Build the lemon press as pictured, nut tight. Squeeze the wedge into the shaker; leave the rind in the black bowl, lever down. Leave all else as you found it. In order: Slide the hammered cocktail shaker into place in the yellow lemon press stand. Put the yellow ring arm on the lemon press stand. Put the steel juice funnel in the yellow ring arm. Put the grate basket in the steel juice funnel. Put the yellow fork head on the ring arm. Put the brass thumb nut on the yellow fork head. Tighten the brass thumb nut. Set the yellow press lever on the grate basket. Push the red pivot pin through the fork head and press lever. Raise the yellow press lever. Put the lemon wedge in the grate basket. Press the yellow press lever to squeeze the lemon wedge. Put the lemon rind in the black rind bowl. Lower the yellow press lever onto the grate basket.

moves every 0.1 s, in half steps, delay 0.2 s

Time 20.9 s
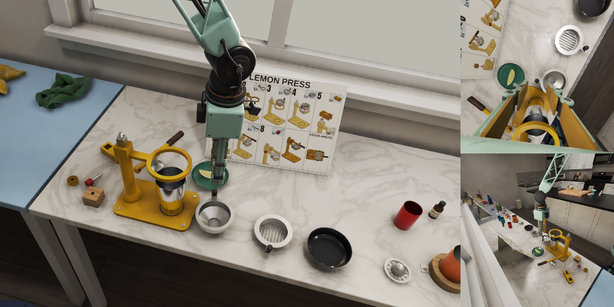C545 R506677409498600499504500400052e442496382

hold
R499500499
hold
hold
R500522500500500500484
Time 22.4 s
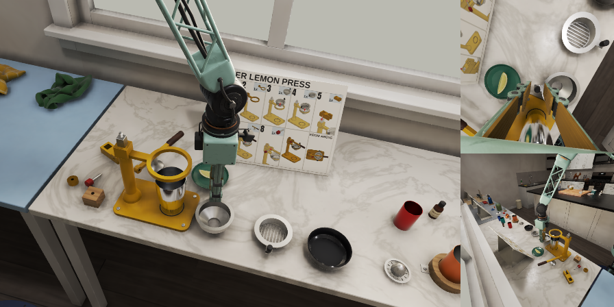C545 R506697409500600500504500400036e451511386

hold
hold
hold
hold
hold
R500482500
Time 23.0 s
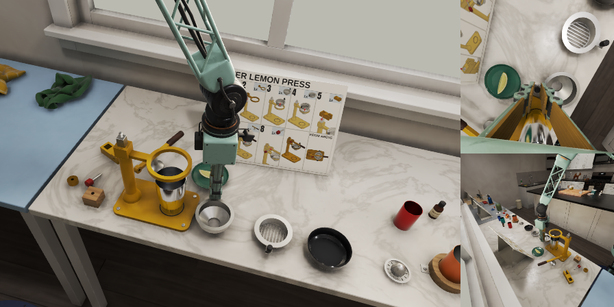C545 R506697409500600500504500400015e451511386

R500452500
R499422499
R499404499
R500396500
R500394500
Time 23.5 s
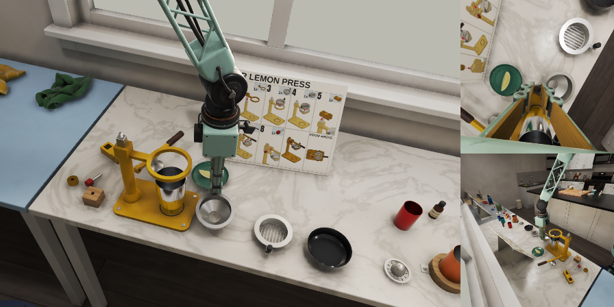C545 R506688409501600500504500400019e447503385

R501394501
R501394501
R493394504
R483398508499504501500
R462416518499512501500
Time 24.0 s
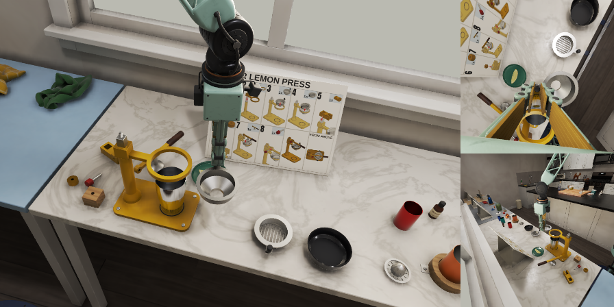C545 R506659409501600500504500400015e433485379

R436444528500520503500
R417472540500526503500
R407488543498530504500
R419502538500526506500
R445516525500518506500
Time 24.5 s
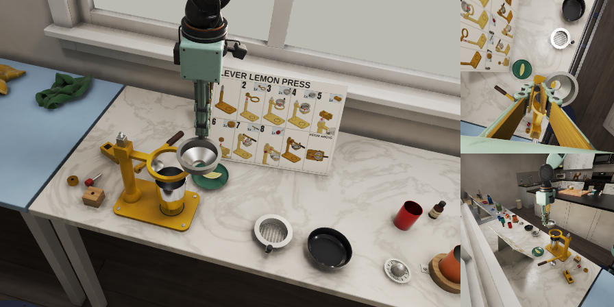C545 R493641415502600501490501401014e417471378

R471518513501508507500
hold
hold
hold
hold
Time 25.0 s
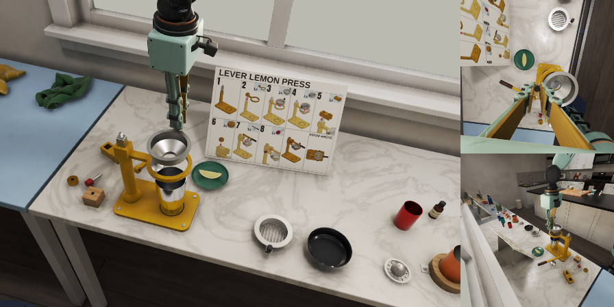C545 R480643421499600500476500403014e412469383

R500526500497502500500
R500554503494504500500
R501566504494502500500
R499556501
R499540499
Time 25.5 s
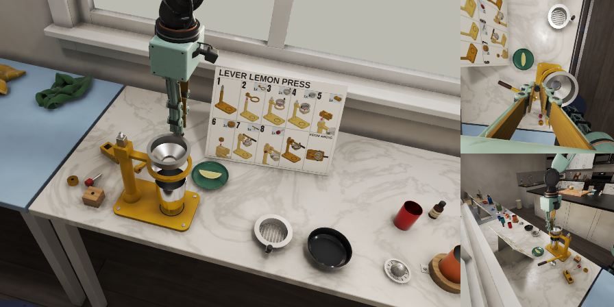C545 R480649421498600499475499403014e416473385

R499526499
R499510499
hold
R500500500
hold
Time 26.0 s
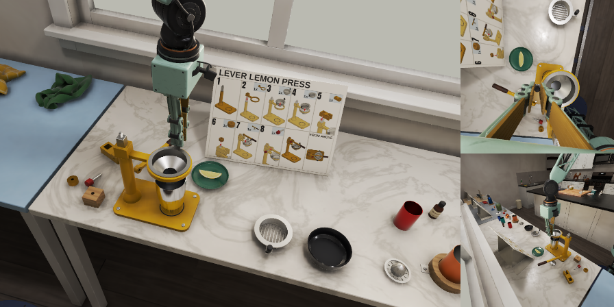C545 R480658421498600498475497403014e421478389

R500502500500500500521
hold
hold
hold
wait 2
R503496500
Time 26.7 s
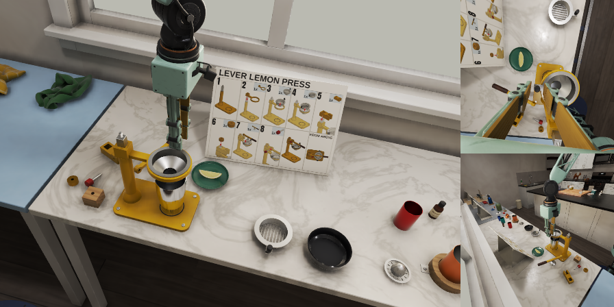C545 R480659421499600498475497403036e421478389

R511474498501500499500
R527458492504500496500
R554474473
R579508453
R588530439
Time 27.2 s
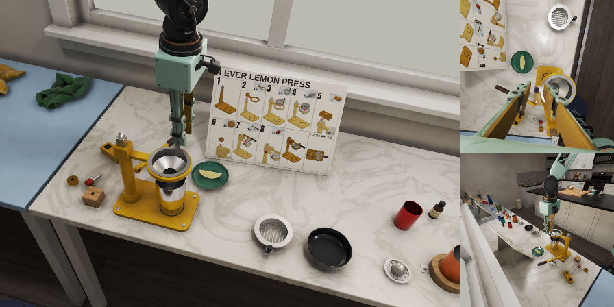C545 R484653419501600500475500403036e419476386

R581532432
R577534430500502497500
R577538428
R576538426
R576536429
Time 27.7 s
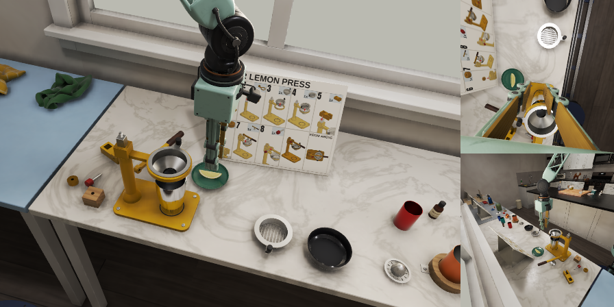C545 R506660403499600500474500403036e433484377

R576544432
R576550432499502496500
R573556434
R570560437
R568564441
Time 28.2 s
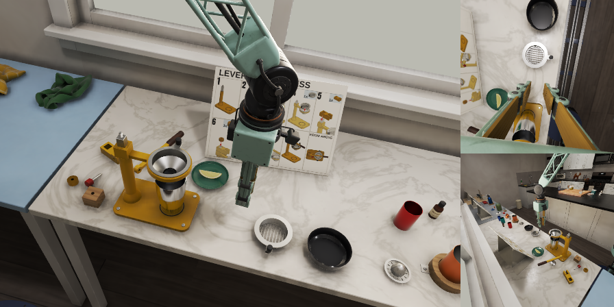C545 R526671384499600500473500404036e449498366

R565566447
R553556457
R540542469
R521522484
R506510495
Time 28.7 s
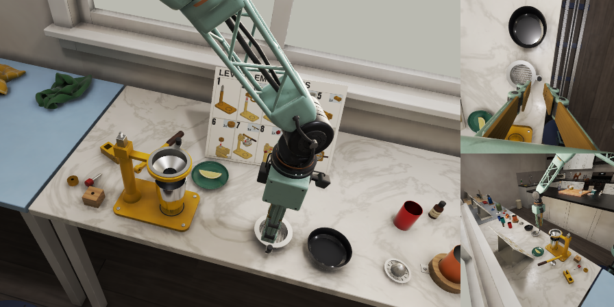C545 R542687371498600500473500404036e463516357

hold
hold
R500520500
R500542500
R500556500
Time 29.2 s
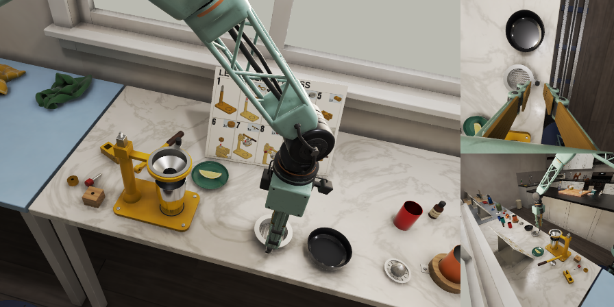C545 R544689369500600500473500404036e464518356

R500554500
R500546500
R500534500
R500518500
hold
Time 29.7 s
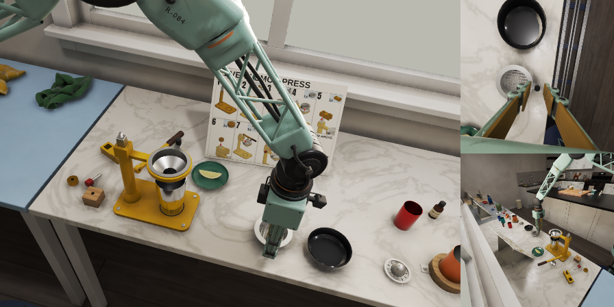C545 R544702369500600500473500404036e469527357

hold
hold
hold
R500500500500502500464
hold
hold
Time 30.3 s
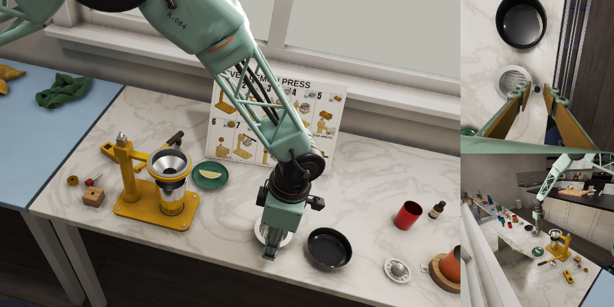C545 R544704369501600500473500404036e469528357

hold
hold
hold
R497482500
R496452501
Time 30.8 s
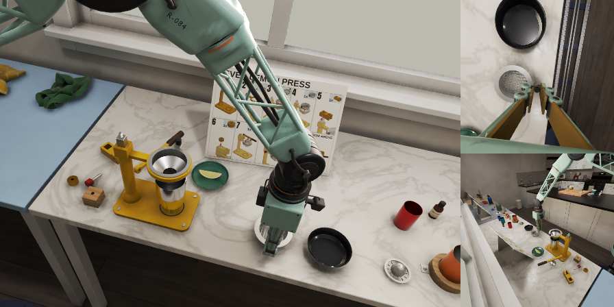C545 R544704369501600500472500404015e469528357

R486422505
R467410508
R456406510500498503500
R453402513
R451404514
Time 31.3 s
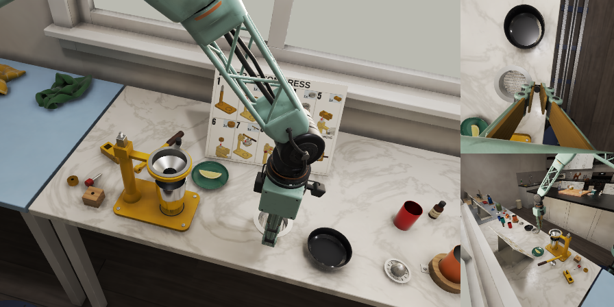C545 R540690370502600500473500404015e463516357

R450406513
R444412513
R434418516500498506500
R422430521
R412442525
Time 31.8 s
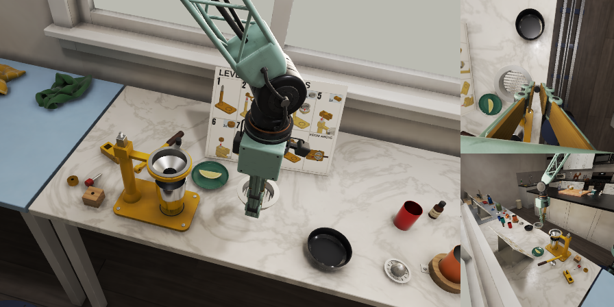C545 R527664374502600500473501404015e446493358

R407458525501498504500
R401470527
R398478527500498506500
R398480527
R397480526501498507500
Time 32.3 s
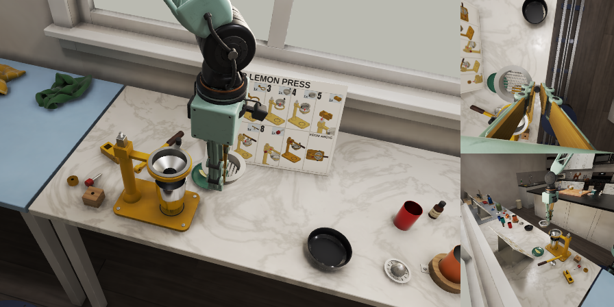C545 R503650380502600500475501403015e428474361

R397480526501498507500
R412488522
R440504517
R467512508
hold
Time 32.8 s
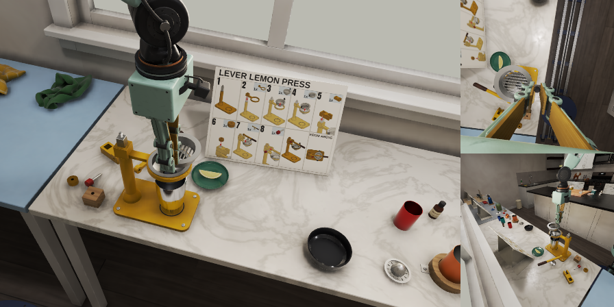C545 R476645387502600500476500403015e412463365

hold
R500500500
hold
hold
hold
